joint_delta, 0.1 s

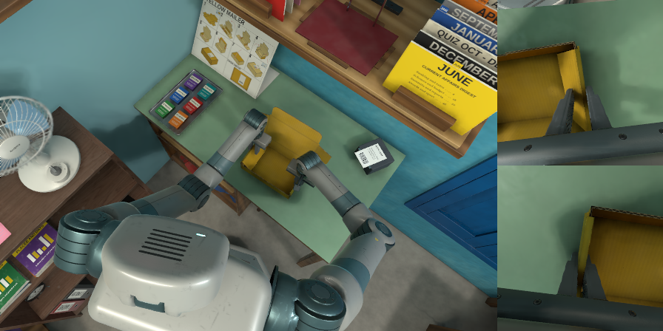R joints 38 29 -69 82 47 -75 67, 554 -192 19, 2 1 -100, 30 95 1, 8. L joints 30 -10 -19 65 1 -96 3, 626 31 73, 0 0 -100, 31 95 0, 23. Torso joints 923. Base. Camera 90 -107 1369, 33 10 -94, 30 -96 0

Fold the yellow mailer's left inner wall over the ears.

R501497498491503496496492 L501490495537494458510499 B500500500
